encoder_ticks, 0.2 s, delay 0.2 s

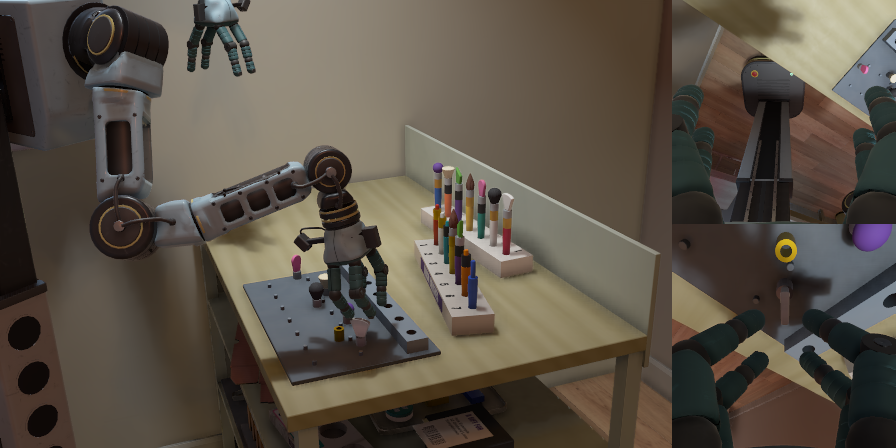R joints -24 10 52 117 17 -96 -53, 210 -559 81, 5 -24 -97, 98 21 0, 26, tips 19 -21 131, 19 21 131, -19 20 131, -19 -21 131. L joints 108 4 -86 83 -73 97 -9, 406 -70 390, 0 0 -100, 0 -100 0, 112, tips 19 66 131, 19 -66 131, -19 -66 131, -19 66 131. Torso joints 792. Base. Camera -635 -1209 610, 72 60 -35, 62 -78 -5
1771,2159,2638,3383,2243,959,1440,26,19,-21,131,19,21,131,-19,20,131,-19,-21,131,3275,2088,1068,2994,1220,3150,1948,112,19,66,131,19,-66,131,-19,-66,131,-19,66,131,792,0,0,2048

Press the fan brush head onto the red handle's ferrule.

1784,2153,2629,3333,2226,1005,1426,0,19,-11,128,19,4,125,-19,4,125,-19,-4,125,3275,2089,1068,2994,1220,3150,1949,112,19,66,131,19,-66,131,-19,-66,131,-19,66,131,792,0,0,2048
